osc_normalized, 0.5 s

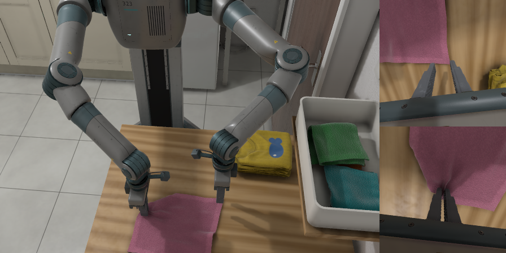R 707 19 16, 0 1 -100, 100 -7 0, 7. L 668 276 64, 0 0 -100, -100 7 0, 36. Base. Camera 1388 198 1184, -68 -2 -74, -2 100 -1

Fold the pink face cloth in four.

[-0.018, 0.045, 0.340, -0.005, 0.050, 0.000, 0.98, 0.003, 0.000, -0.002, 0.000, 0.000, 0.000, 0.43, 0.000, 0.000, 0.000]
